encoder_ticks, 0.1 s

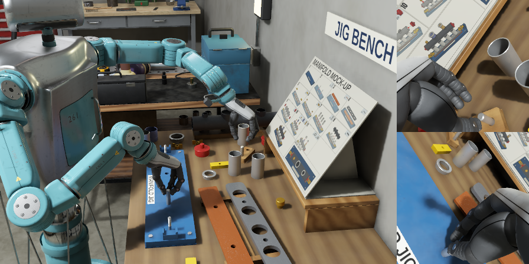R joints 42 35 -40 121 43 -82 14, 461 -122 64, 2 -2 -100, 76 65 0, 1, tips 16 37 125, 21 52 124, 4 56 125. L joints 91 41 -91 89 54 -62 59, 618 210 90, 0 0 -100, -100 -1 0, 26, tips 15 -26 124, 21 -67 125, 4 -67 125. Torso joints 307. Base. Camera 809 -1063 713, -24 87 -43, 97 26 -1
2522,2445,1596,3425,2540,1114,2205,1,16,37,125,21,52,124,4,56,125,3079,2510,1007,3065,2660,1343,2720,26,15,-26,124,21,-67,125,4,-67,125,307,0,0,2048

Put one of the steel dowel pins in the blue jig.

2518,2445,1594,3422,2539,1118,2204,0,13,45,122,21,50,123,4,51,123,3079,2510,1007,3064,2660,1343,2720,26,15,-26,125,21,-67,125,4,-67,126,307,0,0,2048
